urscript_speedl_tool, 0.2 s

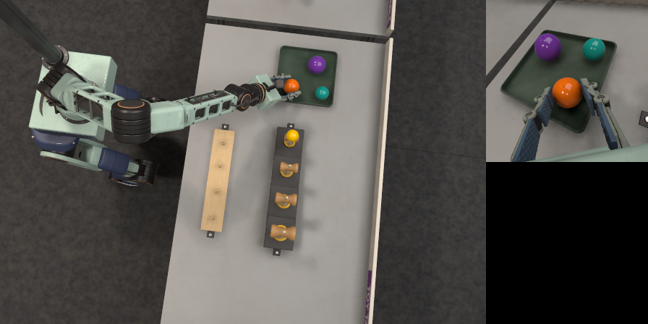R 154 1461 514, 63 69 36, 50 0 -87, 51. Base. Camera 1499, 0 98 17, 100 0 0

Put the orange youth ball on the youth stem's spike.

speedl(in_tool([0.060, 0.005, -0.062, 0.00, 0.00, 0.00]), a=5)
rq_move(179)
set_base([0.000, 0.000, 0.00])
